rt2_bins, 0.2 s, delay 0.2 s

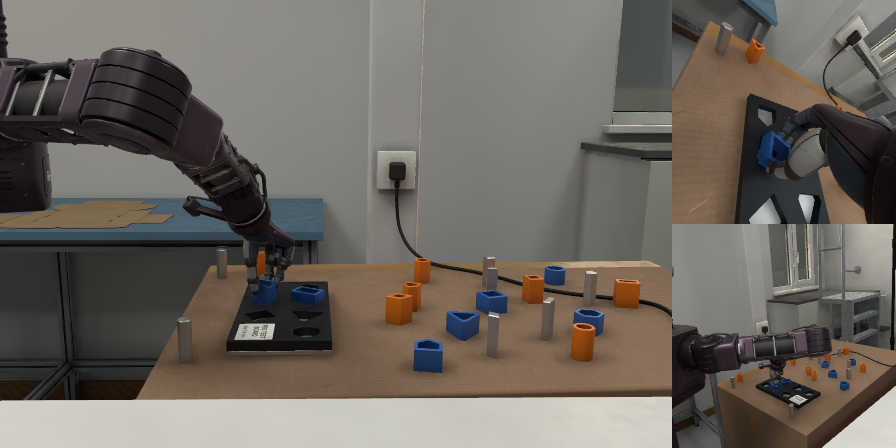R 428 -166 50, 0 1 -100, 79 61 0, 29, tips 12 16 105, 20 58 105, 5 58 105, -8 36 48, -18 35 43. Base. Camera 158 -1057 321, 40 90 -19, 91 -40 1

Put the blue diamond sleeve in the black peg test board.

0 128 128 122 128 128 128 208 128 128 128 128 128 128 128 128 128 128 128 128 128 128 128 128 128 128
